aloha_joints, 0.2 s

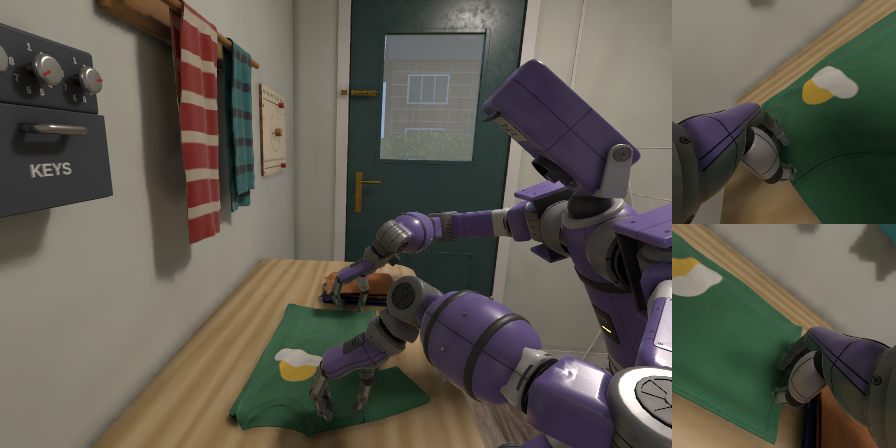R joints 100 52 -73 112 45 -74 60, 570 -179 28, 2 0 -100, 100 0 2, 30, tips 15 25 124, 21 69 126, 4 70 125, -12 70 122. L joints 99 53 -71 112 44 -74 60, 567 190 27, 1 0 -100, -100 -1 -1, 30, tips 15 -25 124, 21 -69 125, 4 -69 125, -13 -70 122. Torso joints 337. Base. Camera 549 709 449, 7 -97 -21, -100 -7 2
[1.720, 0.931, -1.239, 1.960, 0.776, -1.297, 1.042, 0.31, 0.015, -0.025, 0.124, 0.021, -0.069, 0.125, 0.004, -0.069, 0.125, -0.013, -0.070, 0.122, 1.748, 0.907, -1.271, 1.951, 0.777, -1.292, 1.055, 0.31, 0.015, 0.025, 0.124, 0.021, 0.069, 0.126, 0.004, 0.070, 0.125, -0.012, 0.070, 0.122, 0.337, 0.000, 0.000, 0.000]

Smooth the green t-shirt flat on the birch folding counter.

[1.709, 0.932, -1.243, 1.961, 0.764, -1.289, 1.046, 0.31, 0.015, -0.024, 0.124, 0.021, -0.069, 0.126, 0.004, -0.069, 0.125, -0.013, -0.070, 0.122, 1.737, 0.908, -1.274, 1.951, 0.766, -1.283, 1.060, 0.31, 0.015, 0.025, 0.124, 0.021, 0.069, 0.126, 0.004, 0.070, 0.125, -0.012, 0.070, 0.122, 0.337, 0.000, 0.000, 0.000]
